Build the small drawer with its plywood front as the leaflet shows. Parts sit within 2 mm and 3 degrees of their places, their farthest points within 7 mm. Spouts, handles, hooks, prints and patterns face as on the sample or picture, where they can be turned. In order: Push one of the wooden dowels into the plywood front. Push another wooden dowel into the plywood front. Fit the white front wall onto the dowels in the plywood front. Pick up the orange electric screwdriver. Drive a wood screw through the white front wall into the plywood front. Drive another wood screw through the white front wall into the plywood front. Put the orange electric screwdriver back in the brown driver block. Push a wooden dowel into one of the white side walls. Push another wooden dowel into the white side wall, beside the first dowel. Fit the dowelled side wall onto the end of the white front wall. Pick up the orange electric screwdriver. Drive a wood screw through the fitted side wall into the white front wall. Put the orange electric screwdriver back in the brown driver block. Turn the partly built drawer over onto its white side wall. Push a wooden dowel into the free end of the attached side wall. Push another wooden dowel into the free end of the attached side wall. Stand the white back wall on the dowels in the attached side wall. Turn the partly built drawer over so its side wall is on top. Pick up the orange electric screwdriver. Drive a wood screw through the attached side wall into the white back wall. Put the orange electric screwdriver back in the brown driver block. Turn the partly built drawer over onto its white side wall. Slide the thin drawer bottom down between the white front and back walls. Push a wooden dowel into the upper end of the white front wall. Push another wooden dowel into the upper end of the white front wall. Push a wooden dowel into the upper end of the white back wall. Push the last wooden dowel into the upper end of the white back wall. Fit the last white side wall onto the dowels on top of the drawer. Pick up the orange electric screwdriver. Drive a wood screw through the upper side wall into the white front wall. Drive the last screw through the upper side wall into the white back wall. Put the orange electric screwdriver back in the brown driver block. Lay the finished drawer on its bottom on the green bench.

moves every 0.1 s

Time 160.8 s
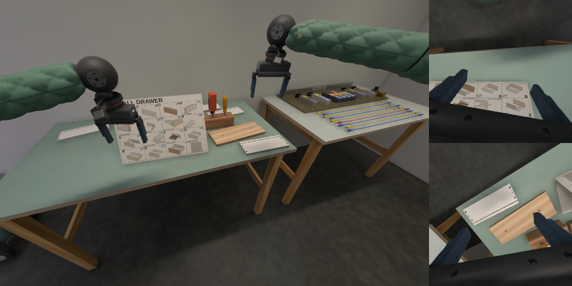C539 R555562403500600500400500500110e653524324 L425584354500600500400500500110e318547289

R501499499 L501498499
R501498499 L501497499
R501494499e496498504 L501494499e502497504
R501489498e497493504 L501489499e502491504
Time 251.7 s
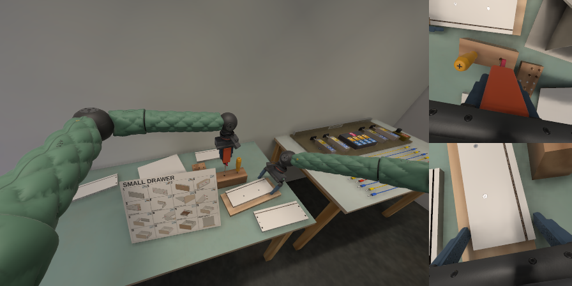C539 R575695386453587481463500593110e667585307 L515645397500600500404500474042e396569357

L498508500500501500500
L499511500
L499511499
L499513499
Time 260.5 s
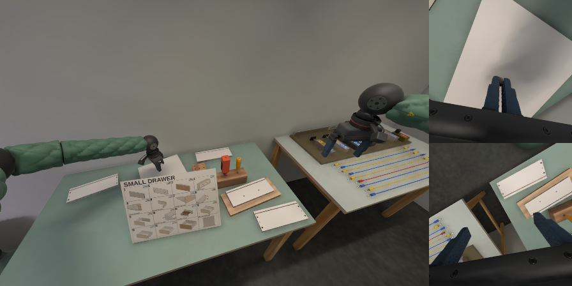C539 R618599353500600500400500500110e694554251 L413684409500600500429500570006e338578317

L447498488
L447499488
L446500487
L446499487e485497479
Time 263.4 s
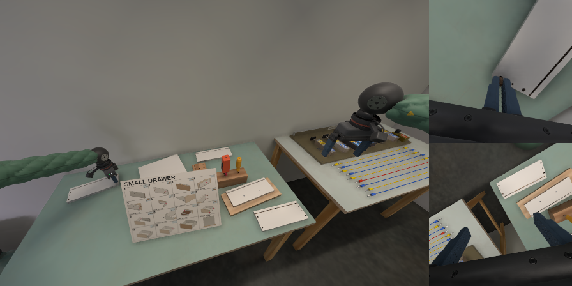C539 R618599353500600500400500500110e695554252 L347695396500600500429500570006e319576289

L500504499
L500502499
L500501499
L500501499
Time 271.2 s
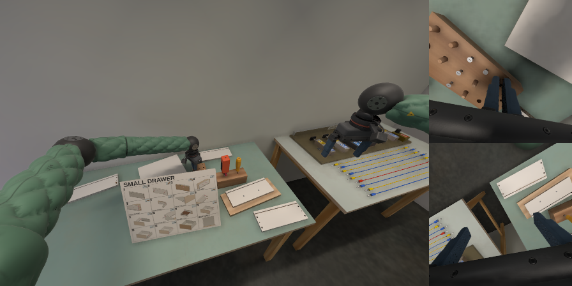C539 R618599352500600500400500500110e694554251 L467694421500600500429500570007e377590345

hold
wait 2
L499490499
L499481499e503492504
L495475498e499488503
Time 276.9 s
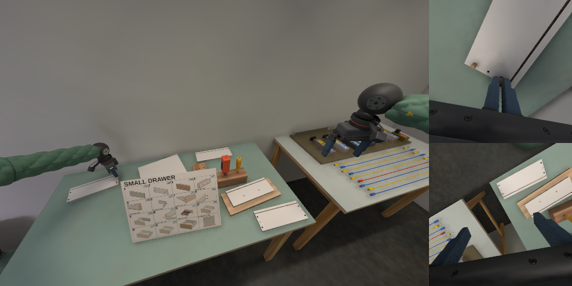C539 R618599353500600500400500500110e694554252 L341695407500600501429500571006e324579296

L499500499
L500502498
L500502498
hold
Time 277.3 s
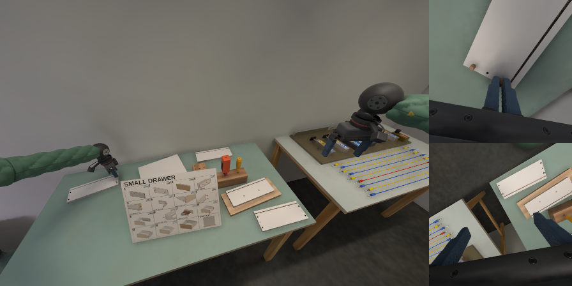C539 R618599353500600500400500500110e695554252 L341696407500600501429499571006e324580296

L500501499
hold
hold
L500499499
hold
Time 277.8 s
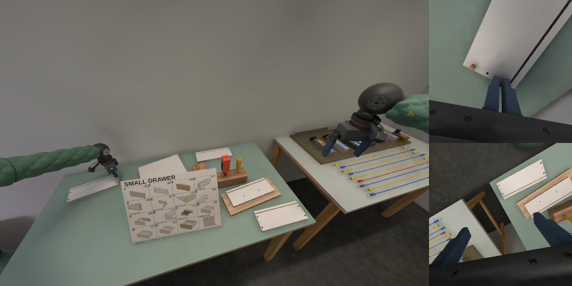C539 R618599353500600500400500500110e695554252 L341696407500600500429500571006e324580297

hold
hold
L500498499
hold
hold
hold
L500498499500500500511
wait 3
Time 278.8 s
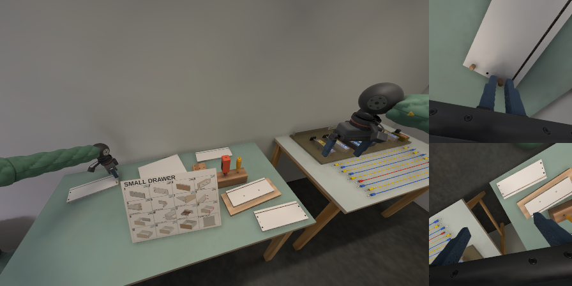C539 R618599353500600500400500500110e695554252 L341696407500600500429500571016e324580296

hold
L501495499
L501489499
L503487497
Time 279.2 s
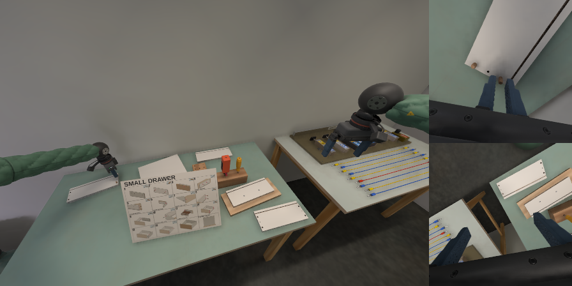C539 R618599353500600500400500500110e695554252 L341694407500600500429500570017e323579296

L507489493
L508495493
L505502495
L502508497
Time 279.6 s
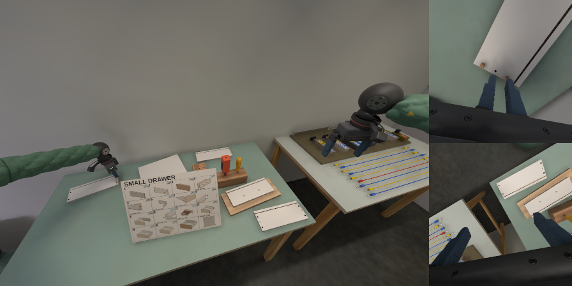C539 R618599353500600500400500500110e695554252 L344693405500600500429500570017e322578294

L501509499
L501508499
L501509499
L500509499
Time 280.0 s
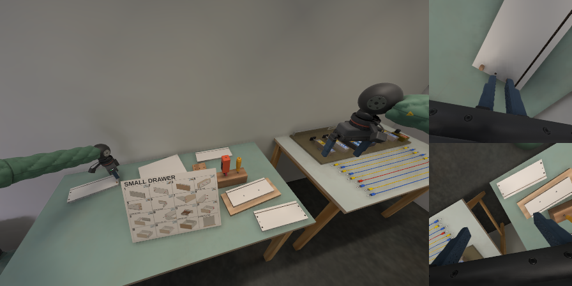C539 R618599353500600500400500500110e694554253 L343695406500600501429499570017e323580296

hold
hold
hold
L500500499
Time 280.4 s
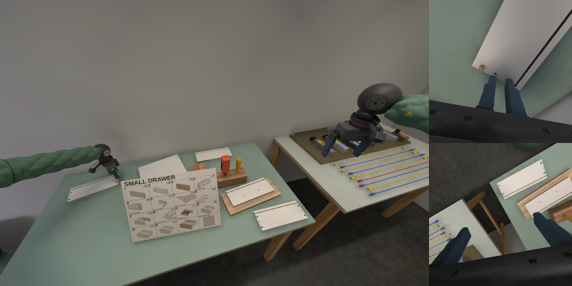C539 R618599354500600500400500500110e694554253 L343695406499600501429499570017e323580296

L500492498
L498483497500501499500
L493478494500502499540e497491498
L481483487500505500540
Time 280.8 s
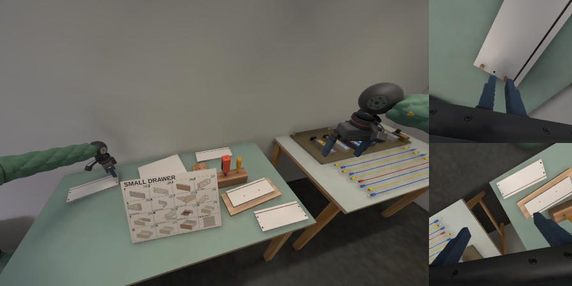C539 R618599353500600500400500500110e695554251 L342689403500600500430500572023e321577292

L471491481500509500540
L462498476500511500540
L458501476500512500540
L457502476500512500540
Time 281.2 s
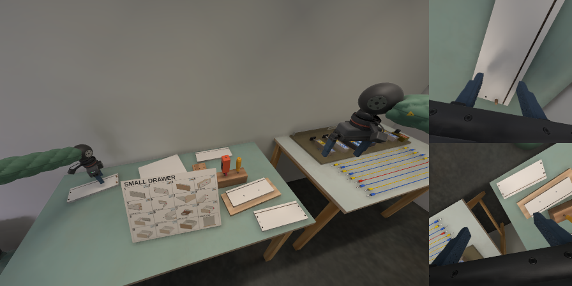C539 R618599353500600500400500500110e695554252 L326689395500600500443500582070e316575284

L459502476500512500540
L469504481500509500530e497499493
L479507486500506500500
L491509494
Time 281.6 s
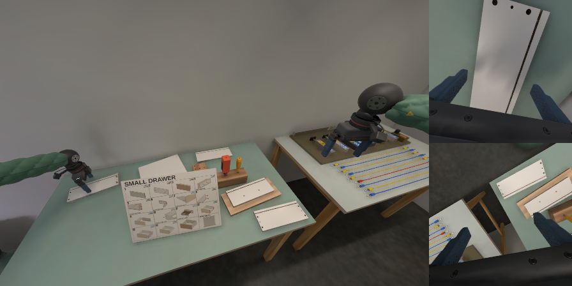C539 R618599353500600500400500500110e695554252 L314691388501600500453500588110e314574277

L497512497500501501500
L501507500
hold
hold
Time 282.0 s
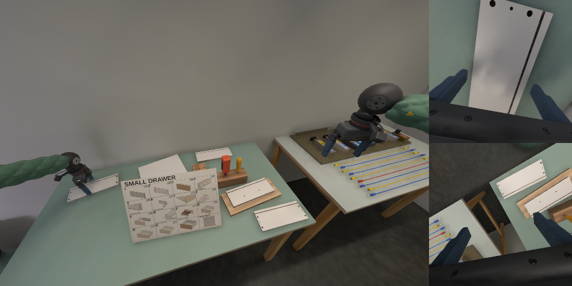C539 R618599353500600500400500500110e695554252 L313695388500600500454500589110e314575278

L501498498
hold
hold
hold
L501501500
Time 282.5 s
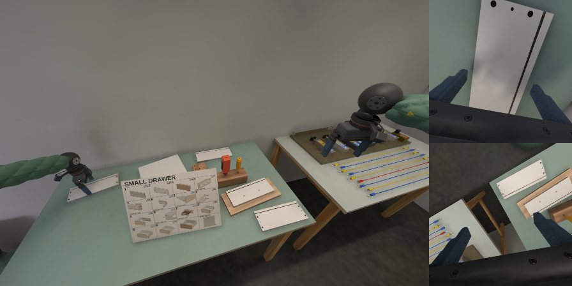C539 R618599353500600500400500500110e695554252 L313695388500600500454500589110e314575278

L501503500
L501504499
L500504498
L500504499
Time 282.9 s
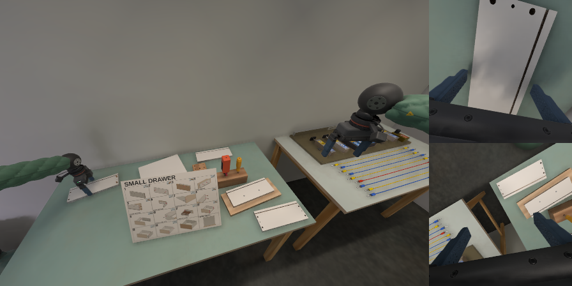C539 R618599353500600500400500500110e695554252 L313697388500600500454500589110e315577279

L501503499
L501503499
L501504499
L501504500
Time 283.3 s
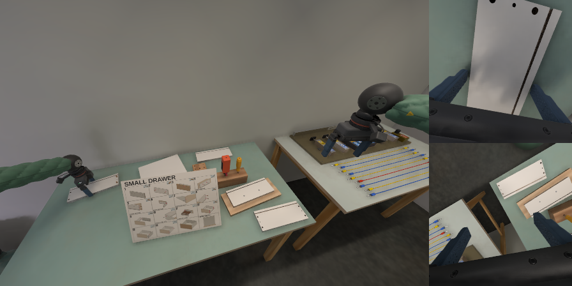C539 R618599353500600500400500500110e695554252 L313700387500600500454500589110e315578279

L501504500
L501502499
hold
L500498498500499500460
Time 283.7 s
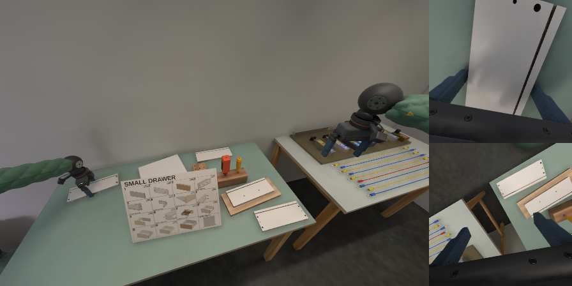C539 R618599353500600500400500500110e695554252 L313702388500600500454500589110e316578280

L500498499500499500460
L501498499500500500460
L501498499500500500490
L501498499500500500490
L501498499500500500490
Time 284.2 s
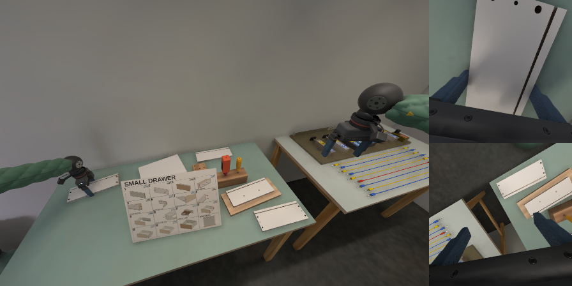C539 R618599353500600500400500500110e695554252 L313702387500600500453500588100e316578280

hold
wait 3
R498498501500502502500 L500490499
R495498504500505504500 L500482499
R490497508500510506500 L502474500
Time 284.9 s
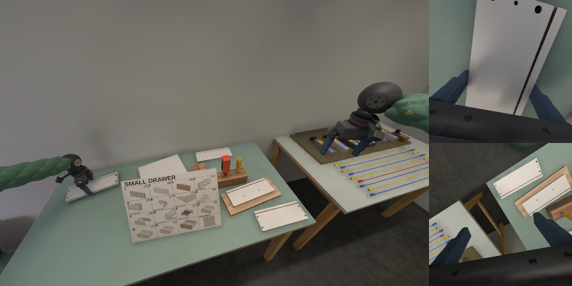C539 R617599355497600500400497505110e695554253 L313698387500600500453500588100e315577279

R487496511499513508500 L506471500e498490498
R485495514499515509500 L515471500500499497500e499490501
R484496514498516510500 L528474501500498494500
R484496515498517510500 L541475502500497491500
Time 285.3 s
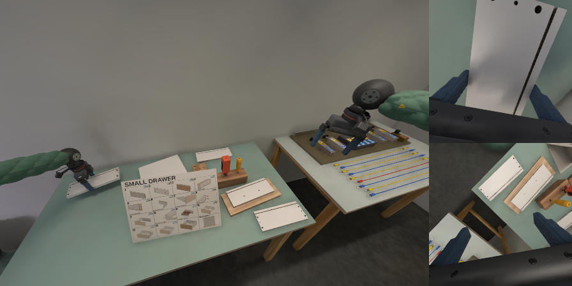C539 R610598361483599499405484528110e694553258 L322688388506600500451503587100e314573276

R484496515497517510500 L549476503500497490500
R484495514496516510500 L553474503500496489500
R483495514496515510500 L555474503499496489500
R483495514496516510500 L555474503499496489500e503498510
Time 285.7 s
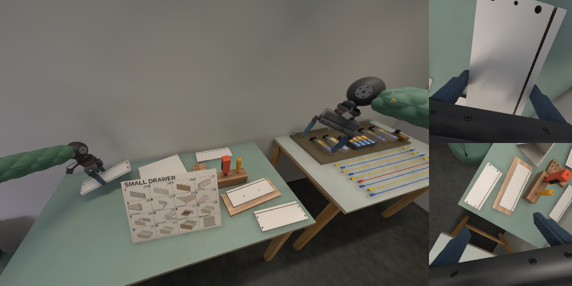C539 R602596368469595499418474550110e692553264 L344678390521598500448511584100e313572275

R484495514495516510500 L553475503499497489500e504499512
R484495514494515510500 L553474503499497488500e504500511
R484494514494514510500 L553474503499497488500e504499511
R483495514493514510500 L553475503499496489500
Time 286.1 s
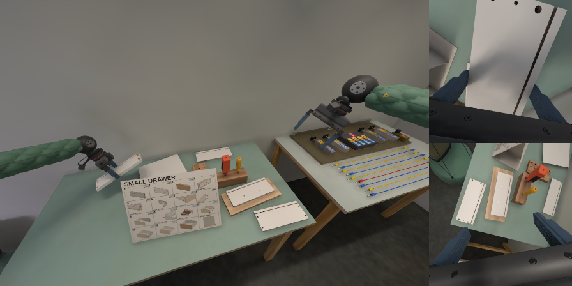C539 R595594374456590499435469569110e691553269 L366667391536593500446521582100e313570277

R483494515493515510500e494499519 L554473503499496489500
R483494515492515510500e493497520 L555473503499497489500
R484494514492514510500 L554474503498497489500
R483494514491513510500 L553475503498497488500
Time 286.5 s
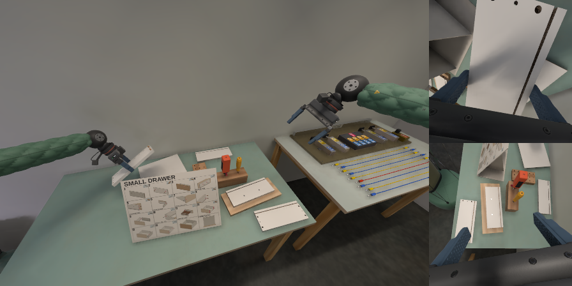C539 R587592381443582499456470585110e689552274 L389657393550587500446531578100e315570280

R483493514491513510500 L553473503498497488500
R484494514490513510500 L552474503498497489500e509504519
R483494514490513510500 L553474503498497489500e510503521
R484493515490512510500 L552473503498497489500e511502523
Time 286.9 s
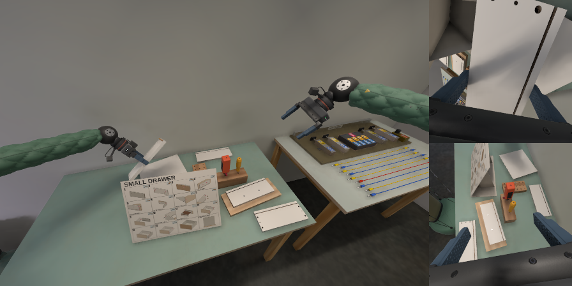C539 R580590387432573499477479595110e687553280 L411647394563577500448542574100e317571285

R483493514489512510500 L554473503498497489500
R483493514488512510500 L551474503498497489500
R483494514488511510500 L552473503498497488500
R483494514488510510500 L551474503498497488500e515509525
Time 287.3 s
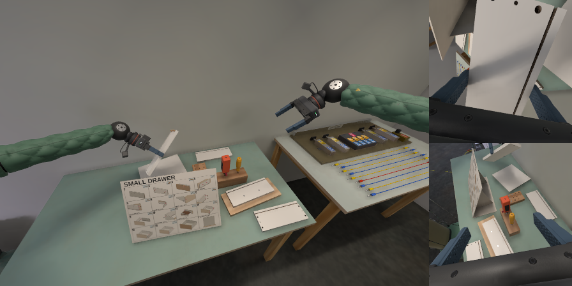C539 R573587394422562499495495600110e684554286 L433637396575566500453553570100e321573292

R483493515487510510500 L552473503497498489500e517507528
R484493514487510510500 L552473503497498489500e518509528
R484493514486509510500 L552473503497498489500e518510527
R483493514486509510500 L552473502497498489500e519510527
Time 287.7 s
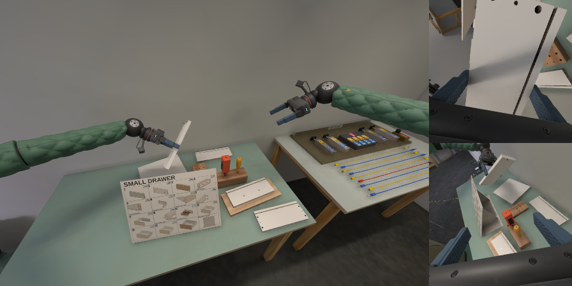C539 R566585401414550499508516598110e681556292 L455626398584554500460563566100e326575301

R483492515486508510500 L552472502497498489500e521511528
R483492514486507510500 L551473502497498488500e522514527
R483493514485507510500 L550474503497498488500e524515528
R482493514485507510500 L550473503497498489500e526515529
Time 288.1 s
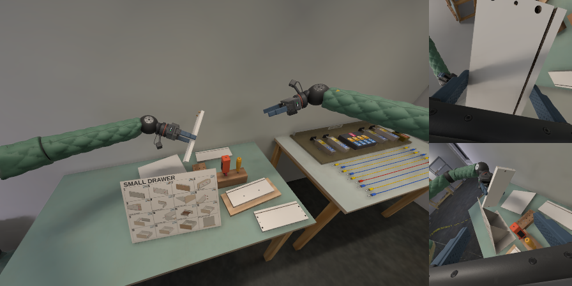C539 R559583407407537499514538591110e677558298 L477616399592540500469572562100e334579311

R484493514485506510500 L550474503497499489500e527516528
R483492514485505510500 L551473502497499489500e530518529
R483492514485505510500 L549473502497499489500e532526526
R483492514484504510500 L549473502497499489500e535533525
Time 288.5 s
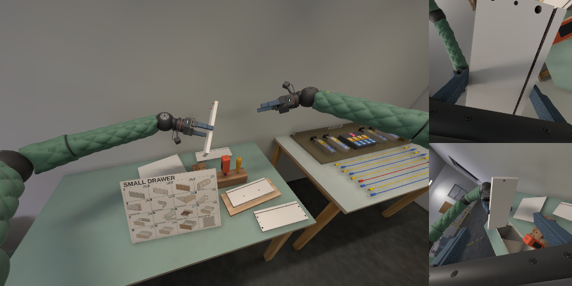C539 R552580414403523500514560579110e673561304 L499605400597525499480579557100e344585321

R484492514484504510500 L549473502497499489500e538538523
R483493514484503509500 L549473503497499488500e542539523
R483492514485502509500 L548473503497499488500
R484493513485502509500 L546474501497499489500e544533520
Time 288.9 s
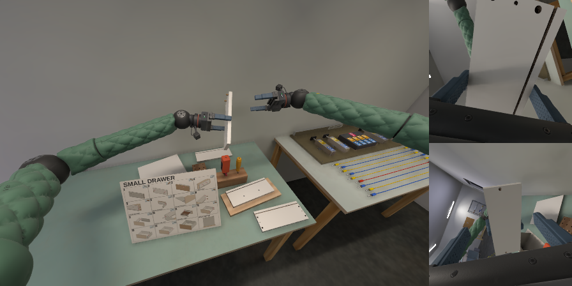C539 R545578420400509499506578562110e668564311 L520594402600509500492584553100e359598330

R486494511486502508500 L540477501497499491500e542533516
R489493508490501507500 L530482500498500493500e535526513
R491494505493500505500 L520487500499500495500
L508492500499500497500
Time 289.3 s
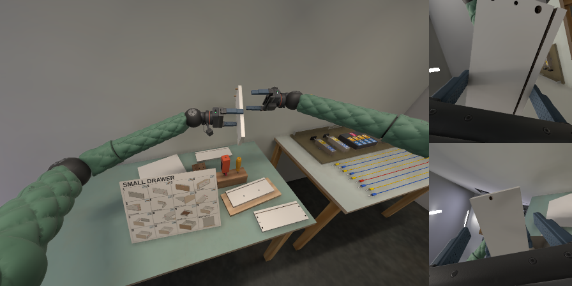C539 R541576424400500500500587550110e664567315 L532588403600501500500586550100e370606334

hold
hold
hold
hold
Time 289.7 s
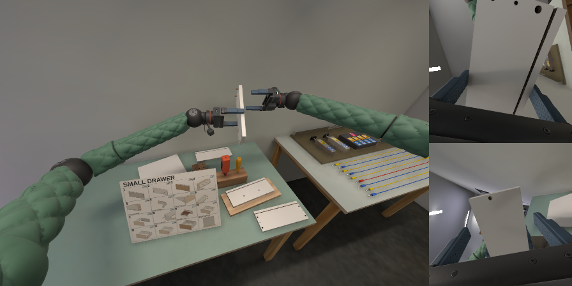C539 R541576424400500500500587550110e664567316 L532588403600500500500587550100e372607335

hold
hold
hold
L497498498
hold
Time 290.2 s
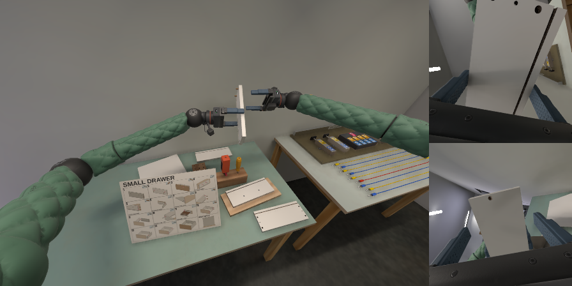C539 R541576424400500500500587550110e664567316 L532588403600500500500587550100e371607335

hold
hold
R492498499500501500500 L499498498
R484497499
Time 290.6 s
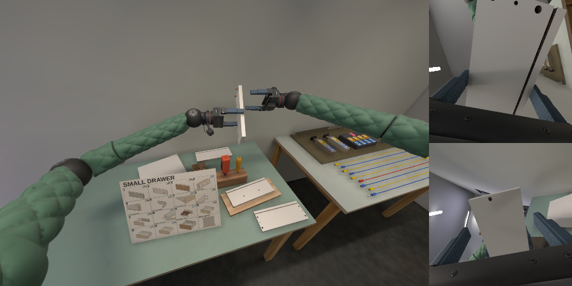C539 R539576424400500500500587550110e663567316 L532588403600500500500587550100e371607335

R479497498
R479497498e487502514
R480498499e486502515
R481498499e486502515
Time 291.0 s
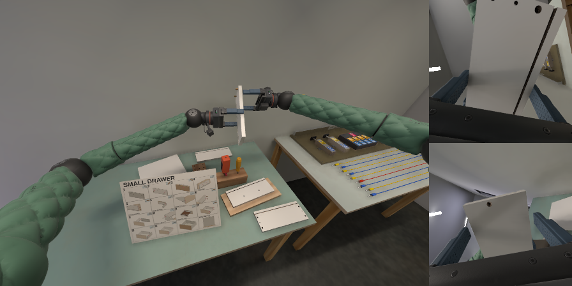C539 R532576424400500500500587550110e661567319 L532588403600500500500587550100e371607335

R484499498
R488498498
hold
R497498498
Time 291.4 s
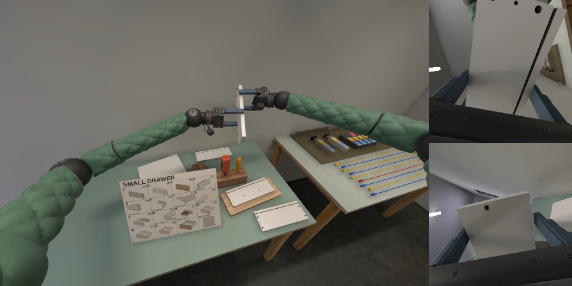C539 R528576424400500500500587550110e659567321 L532588403600500500500587550100e372607335

R498498498500501500460
R498498499500501500460
R499498499501500500460
R499498499501500500490
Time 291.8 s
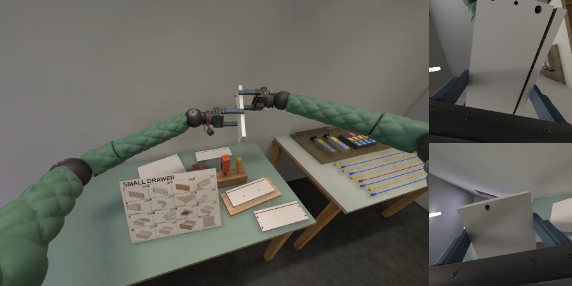C539 R527575424400500501500587550100e659567321 L532588403600500500500587550100e371607335

R499498499500500500490
R499498499500500500490
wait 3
R499499499
hold
hold
R499498499 L499497498500500500510
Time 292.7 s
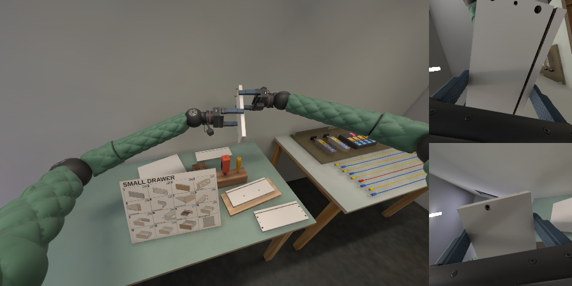C539 R528575424400499501500587550100e659567321 L532588403600500500500587550100e371607335

hold
hold
hold
L498499499
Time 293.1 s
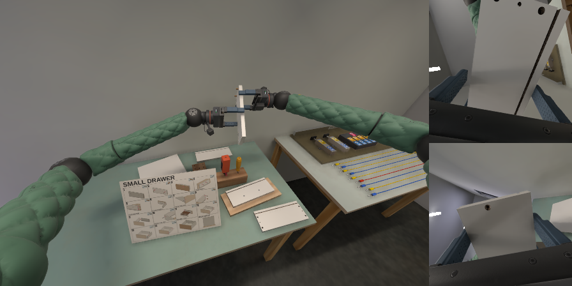C539 R528576424400500501500586550100e659567321 L532588403600500500500587550110e371606335

hold
L495499499
L489498498
L480498498
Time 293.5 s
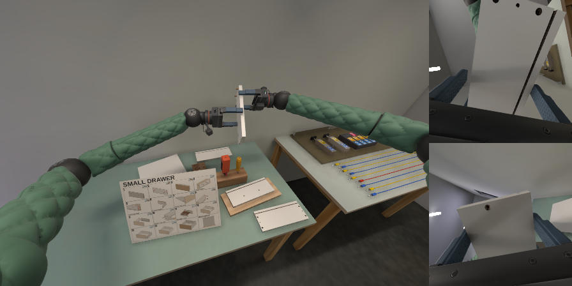C539 R528576424400500501500586550100e659567321 L530588403600500500500587550110e370607334

L472498498e489505489
L471498499e488504489
L477498499e492504492
L487500499e498505496
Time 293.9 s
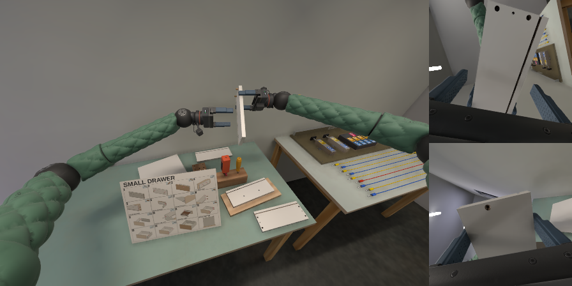C539 R528576424400500501500586551100e659567321 L519588403600500500500587550110e364607329

L494499499
hold
hold
hold
